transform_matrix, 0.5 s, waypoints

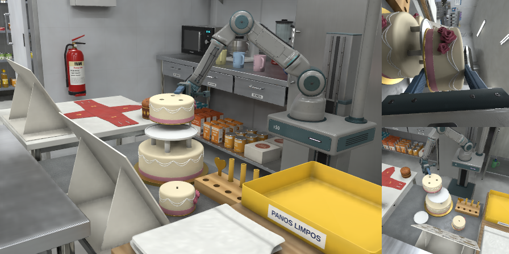R 612 -193 214, 77 64 -4, 2 4 100, 73. Base. Camera 1429 991 557, -57 -77 -29, -81 59 2
matrix: -0.643 0.020 0.766 0.612 0.766 0.039 0.642 -0.193 -0.017 0.999 -0.041 0.214; gripper: 0.073
base: 0.000 0.000 0.000

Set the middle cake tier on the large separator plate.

matrix: -0.744 -0.008 0.668 0.646 0.668 0.017 0.744 -0.147 -0.018 1.000 -0.007 0.206; gripper: 0.063
